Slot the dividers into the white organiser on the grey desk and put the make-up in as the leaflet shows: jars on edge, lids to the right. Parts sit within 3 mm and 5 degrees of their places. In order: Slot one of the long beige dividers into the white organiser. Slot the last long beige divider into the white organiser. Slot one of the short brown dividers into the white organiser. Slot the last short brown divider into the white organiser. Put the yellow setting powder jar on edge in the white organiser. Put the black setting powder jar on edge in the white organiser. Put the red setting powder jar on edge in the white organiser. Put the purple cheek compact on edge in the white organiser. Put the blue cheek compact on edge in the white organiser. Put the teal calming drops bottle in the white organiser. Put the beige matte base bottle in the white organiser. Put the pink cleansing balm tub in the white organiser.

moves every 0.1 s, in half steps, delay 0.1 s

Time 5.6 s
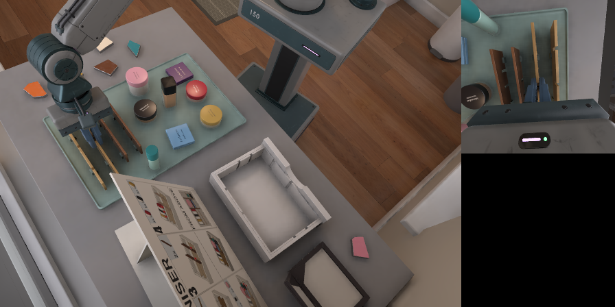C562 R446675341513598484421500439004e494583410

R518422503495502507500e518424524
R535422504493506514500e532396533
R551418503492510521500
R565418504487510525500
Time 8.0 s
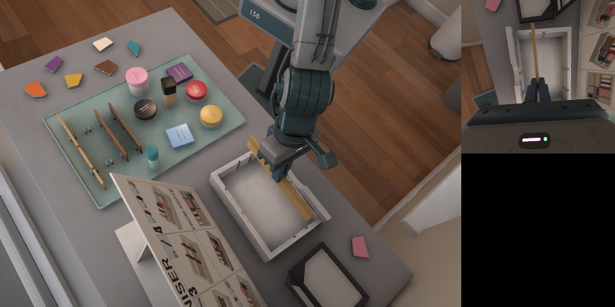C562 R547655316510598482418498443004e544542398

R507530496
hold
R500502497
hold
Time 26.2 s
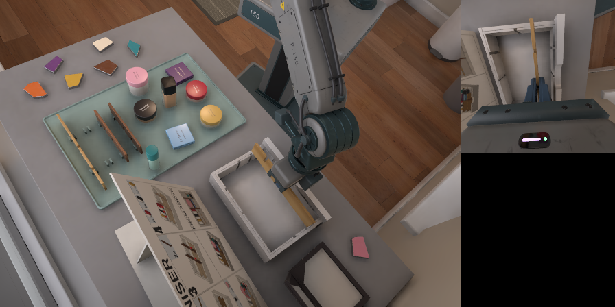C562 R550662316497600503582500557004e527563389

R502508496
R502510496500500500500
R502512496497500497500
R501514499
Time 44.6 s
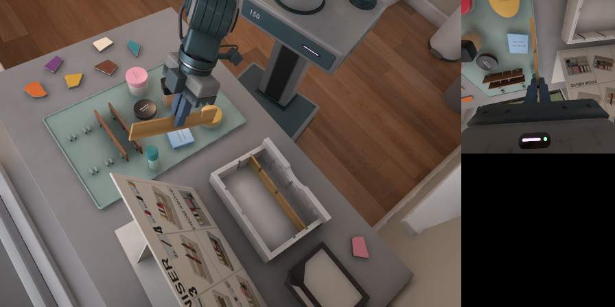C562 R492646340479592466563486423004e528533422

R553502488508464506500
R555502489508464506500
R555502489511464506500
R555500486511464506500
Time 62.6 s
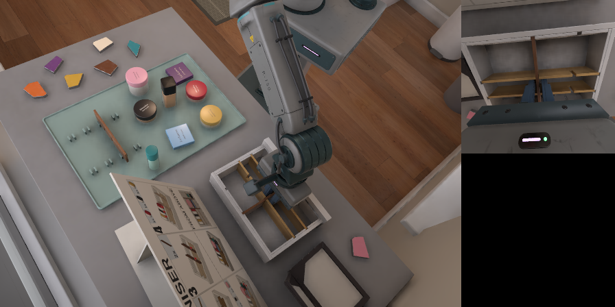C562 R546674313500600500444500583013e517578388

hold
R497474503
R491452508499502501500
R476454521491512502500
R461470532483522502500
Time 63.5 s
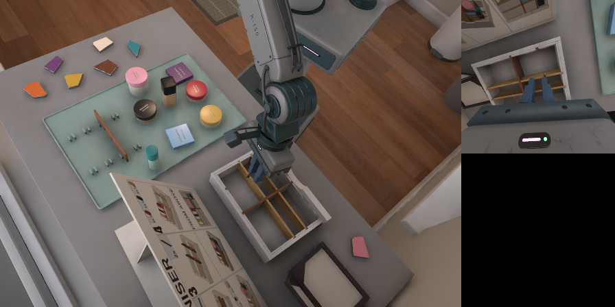C562 R534663322495598483463514592013e511562402

R439484540480530502500
R435488538482532500500
R428492534486532499500
R424494532490534498506e492480536
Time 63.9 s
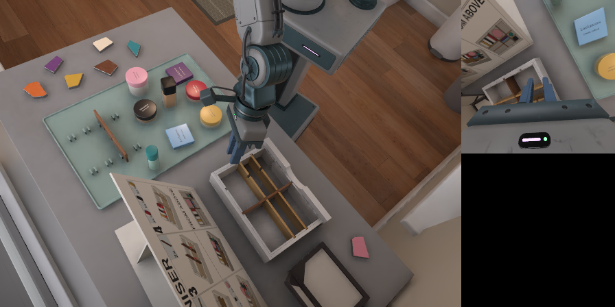C562 R520660331489595471485528595018e511551415

R421498532492536497500e489488533
R419500532492536497500e490490531
R420500530495534497500
R420500530498534494500
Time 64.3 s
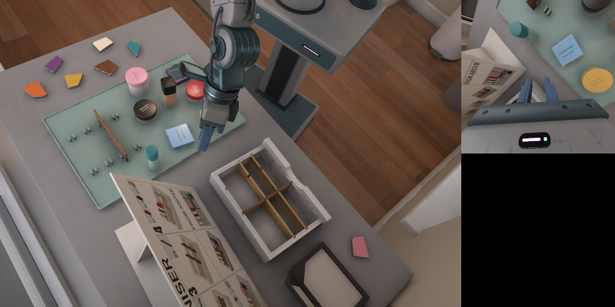C562 R503659338483593468511534594024e509547423

R419500532501534492500
R418500535502536490505
R420500530502536490500
R420500528503534492497e472522522
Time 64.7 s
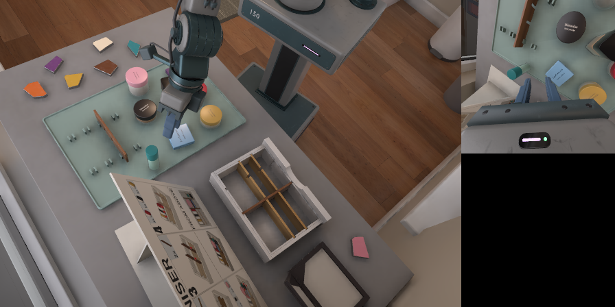C562 R486659345481595474537532587029e504548428

R421500522506532489500
R422498518511530485500
R427498511514528482500
R429498507515526481500
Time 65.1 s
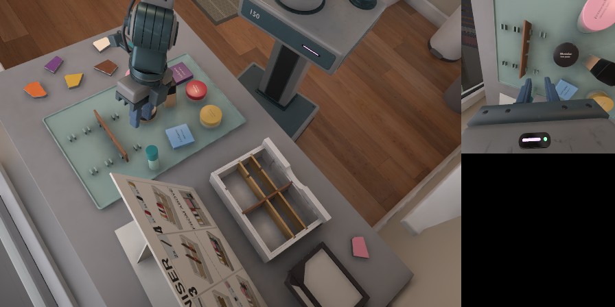C562 R469659349485598484560522577026e497555432

R429498504517526483500
R432498504515526484500
R446498505512522487500
R460498503509516489500
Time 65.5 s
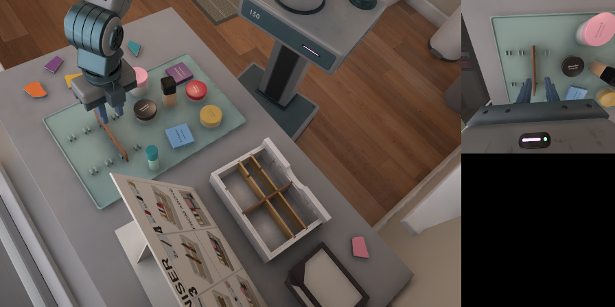C562 R454659350497600497575504566026e492567427

R479498500
hold
hold
hold
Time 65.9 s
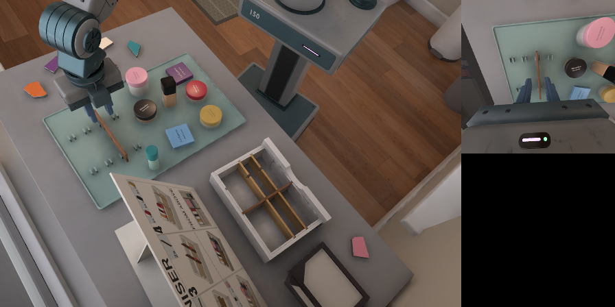C562 R450659350500600500579499562026e491572424

R500528497
R503554495
R503560495500502500500
R503548495e492528494
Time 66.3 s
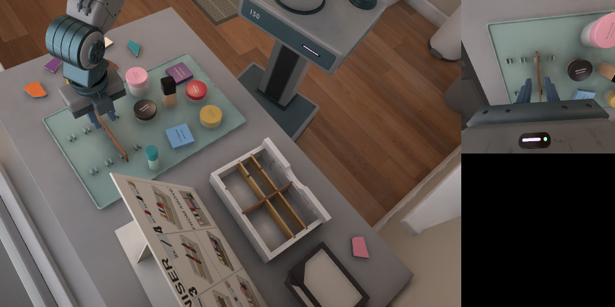C562 R450666350500600500579499562026e490575422

R502540496e493526498
R500538497
R503522497
R501506499
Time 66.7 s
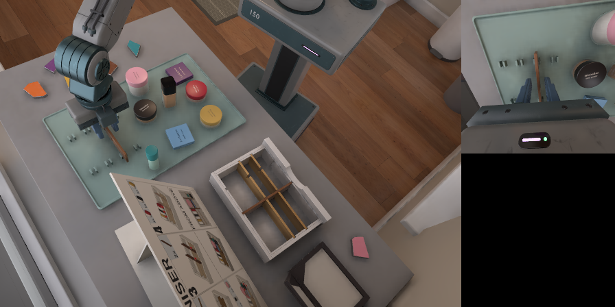C562 R451675349500600500579500561026e488581421

hold
R499500501500500500474
hold
R501500501
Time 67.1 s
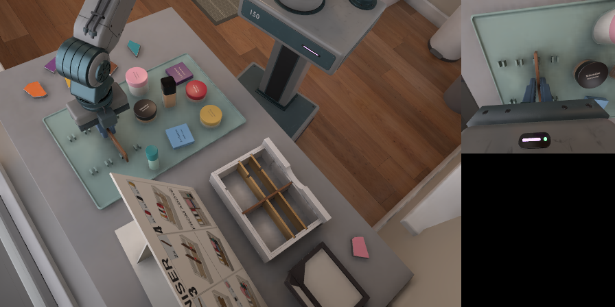C562 R451675349500600500579500561005e488581421

hold
hold
hold
R500468500
R501438499499500501500
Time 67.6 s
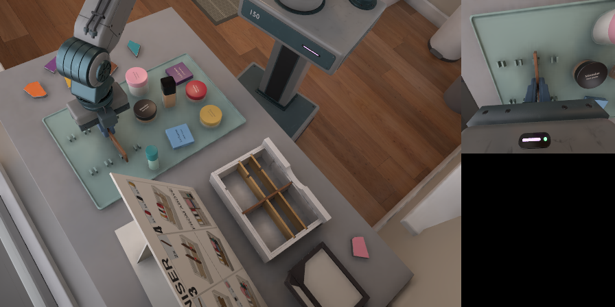C562 R451674349500600500579500561004e488581421

R512430495494508502500
R525440492490518504500
R532448488487524506500
R538450485484530506500
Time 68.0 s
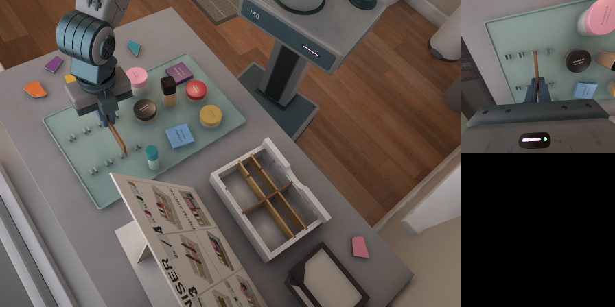C562 R454660348497600495584505554004e491571424

R541454486481532506500
R541454486481532506500e530440522
R541454486483532507500
R541454486483532507500
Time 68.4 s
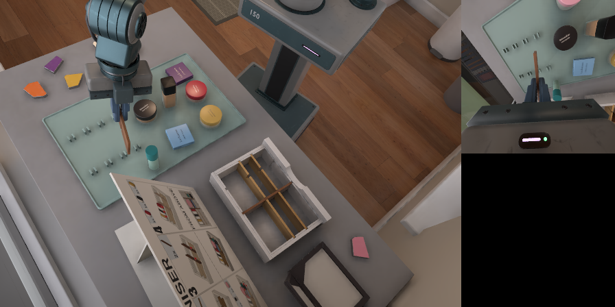C562 R463650345489598484594516531004e497557428

R545458484481532506500
R549466483483532505500
R558476481486532499500
R568484480486532491500
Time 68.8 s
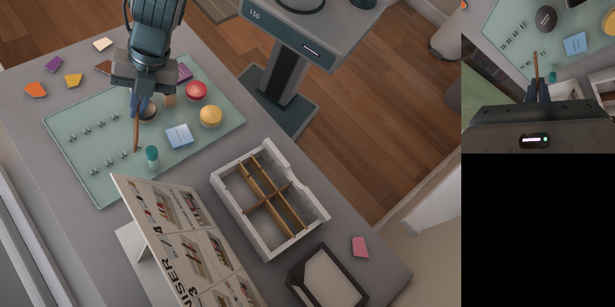C562 R473642341479595475597522504004e508544429

R573492480488532487500
R578498479490532485500
R581502480494534484500
R581500480498534483500e531490478
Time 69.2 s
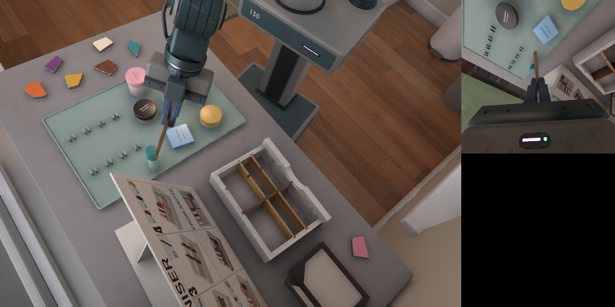C562 R489641337482594472597512478004e518538425

R581500480500532482500e528494478
R582502481500532482500e528494475
R580506482501534483500e528496475
R578508482501532483500e526500472
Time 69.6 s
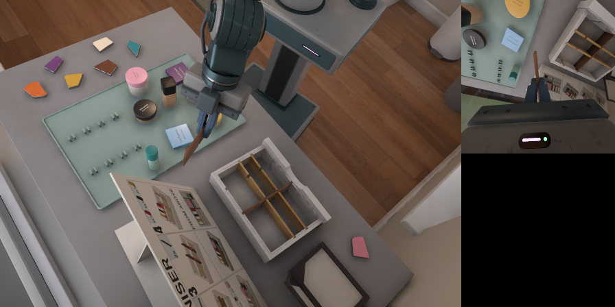C562 R507641332487596476589501454004e525536420

R573516483508532485500e523508466
R569522487514532485500
R566528487516530488500
R563530487516530488500
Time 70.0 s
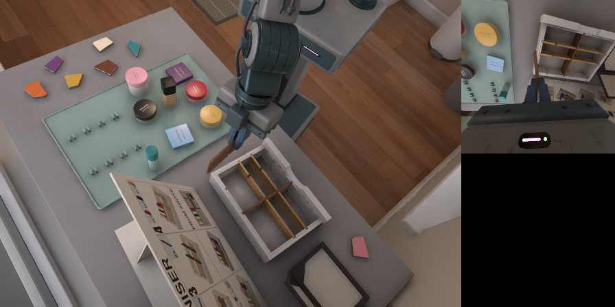C562 R523645329493599486575496434004e530538413

R563532490516532488500
R557534489516530488500
R542540493510518491500
R520544496504508496500
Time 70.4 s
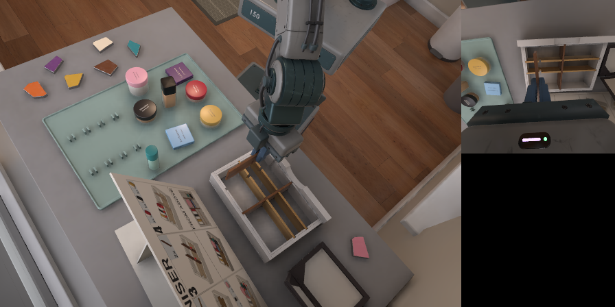C562 R536652327499600499558500419004e534543402

R506528500501504499500
hold
hold
hold
